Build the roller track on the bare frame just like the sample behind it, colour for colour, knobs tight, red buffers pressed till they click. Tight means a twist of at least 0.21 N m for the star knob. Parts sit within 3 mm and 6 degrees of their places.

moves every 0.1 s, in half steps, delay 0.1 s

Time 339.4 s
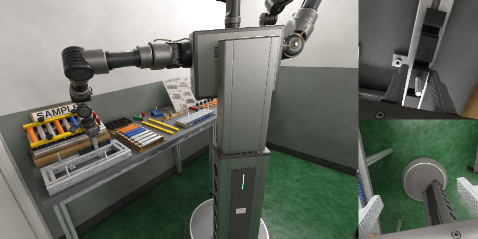C522 R626529534500600500582500443110e671430496 L379620463500600500430500572030e407509427

L500492500
L500472500
L504446505
L512416518
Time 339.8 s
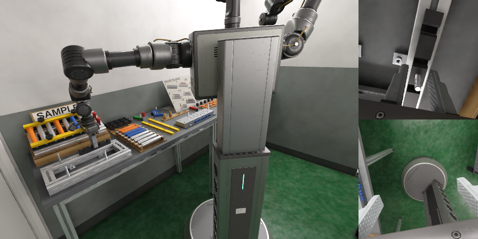C522 R625529534500600500582500443110e671430496 L379617463500600500430500572030e407508426

L526410540
L547436573e494494515
L564472602
L569494619
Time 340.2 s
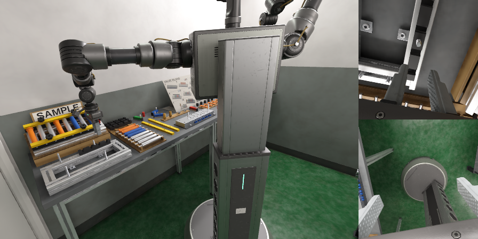C522 R626529534500600500582500443110e671430496 L385602473500600500430500572030e408503424

L565500621
L555502625
L540500626500500500500
L519500632
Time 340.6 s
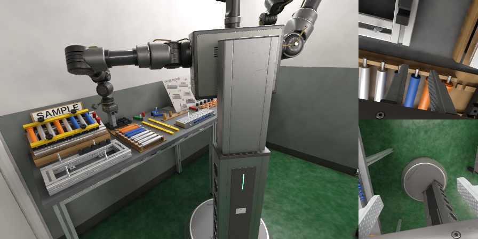C522 R625529534500600500582500443110e671430496 L397602498500600500430500572030e402506440

L498500634
L478500632
L465500626
L459502614
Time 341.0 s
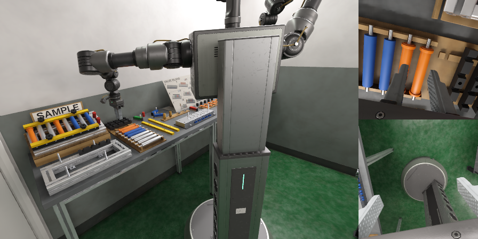C522 R626529534500600500582500443110e671430496 L396602524500600500430500572030e399511465

L460508598e515512607
L464516585
L468528568
L477548548
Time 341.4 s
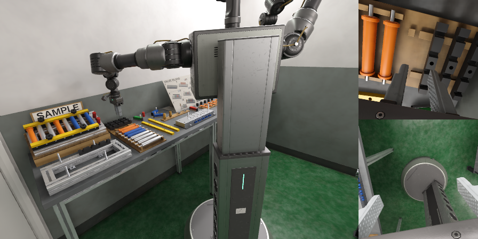C522 R626529534500600500582500443110e671430496 L389604544501600500430500572030e402514487

L484556530
L492550516
L494534505
L498516499
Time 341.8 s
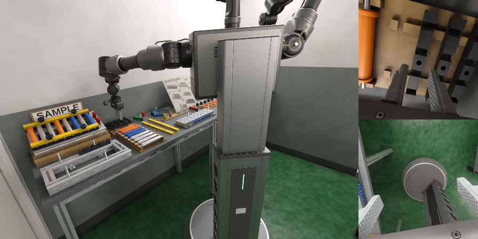C522 R625529534500600500582500443110e672430496 L386614550500600500430500572030e406519498

hold
hold
hold
L497514501
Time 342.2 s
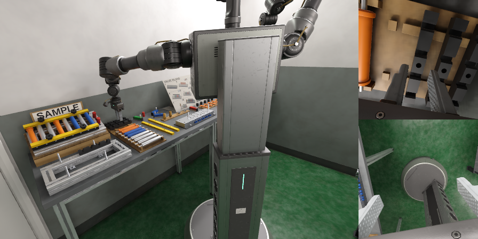C522 R626529534500600500582500443110e671430496 L386616550500600500430500572030e406520499

L497528501
L498538499
L501540498
L501536498
